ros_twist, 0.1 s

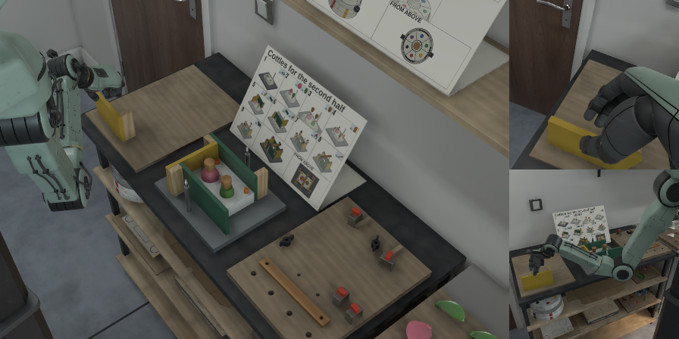R 525 422 142, 7 33 -94, 98 -21 0, 24, tips 19 34 149, 31 77 150, 8 78 150, -13 48 80. Camera -315 -942 1434, 51 46 -73, 67 -75 0

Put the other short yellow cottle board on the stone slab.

twist: {linear: {x: 0.003, y: -0.002, z: -0.042}, angular: {x: 0.00, y: 0.00, z: 0.00}}
gripper: {position: 0.024}
thumb: {thumb_x: 0.000, thumb_y: 0.000, thumb_z: 0.000}
index: {index_x: 0.000, index_y: 0.000, index_z: 0.000}
middle: {middle_x: 0.000, middle_y: 0.000, middle_z: 0.000}
ring: {ring_x: 0.000, ring_y: 0.000, ring_z: 0.000}
